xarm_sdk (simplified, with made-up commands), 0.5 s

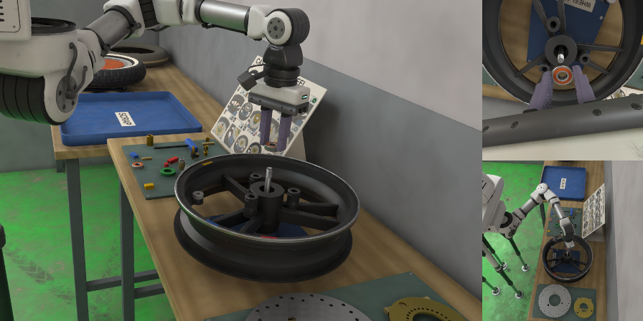R 663 -44 213, 0 0 -100, -48 88 0, 31. Base. Camera 249 -801 541, 38 83 -40, 92 -38 8
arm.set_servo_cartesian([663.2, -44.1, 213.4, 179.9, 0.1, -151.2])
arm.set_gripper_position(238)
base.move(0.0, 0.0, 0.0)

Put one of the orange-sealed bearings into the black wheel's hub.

arm.set_servo_cartesian([661.0, -48.0, 181.5, 180.0, 0.1, -151.2])
arm.set_gripper_position(3)
base.move(-0.3, 0.2, 0.0)
